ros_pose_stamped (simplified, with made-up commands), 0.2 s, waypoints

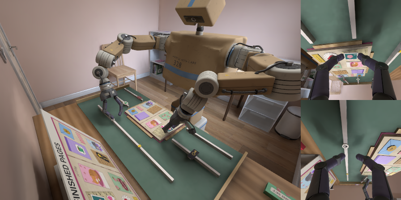R 530 -118 61, -1 43 -90, -100 2 1, 27, tips 0 -23 146, 0 21 146. L 390 147 62, -5 -42 -91, 99 -10 0, 32, tips 0 25 146, 0 -24 146. Base. Camera 798 448 524, -58 -63 -52, -74 67 2
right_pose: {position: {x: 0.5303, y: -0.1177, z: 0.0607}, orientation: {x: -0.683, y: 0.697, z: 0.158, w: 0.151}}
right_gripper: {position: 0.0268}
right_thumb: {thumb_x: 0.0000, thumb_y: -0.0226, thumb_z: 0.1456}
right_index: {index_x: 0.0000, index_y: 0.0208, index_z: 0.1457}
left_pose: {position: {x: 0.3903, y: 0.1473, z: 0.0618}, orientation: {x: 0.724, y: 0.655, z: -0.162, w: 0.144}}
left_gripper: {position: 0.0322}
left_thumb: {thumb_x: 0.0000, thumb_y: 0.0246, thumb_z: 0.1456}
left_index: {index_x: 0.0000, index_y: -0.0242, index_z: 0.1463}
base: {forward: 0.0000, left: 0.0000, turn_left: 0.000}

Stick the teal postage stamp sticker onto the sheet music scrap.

right_pose: {position: {x: 0.5473, y: -0.1308, z: 0.0520}, orientation: {x: -0.688, y: 0.693, z: 0.151, w: 0.154}}
right_gripper: {position: 0.0271}
right_thumb: {thumb_x: 0.0000, thumb_y: -0.0236, thumb_z: 0.1466}
right_index: {index_x: 0.0000, index_y: 0.0218, index_z: 0.1468}
left_pose: {position: {x: 0.4115, y: 0.1148, z: 0.0612}, orientation: {x: 0.730, y: 0.648, z: -0.161, w: 0.145}}
left_gripper: {position: 0.0171}
left_thumb: {thumb_x: 0.0000, thumb_y: 0.0224, thumb_z: 0.1450}
left_index: {index_x: 0.0000, index_y: -0.0213, index_z: 0.1455}
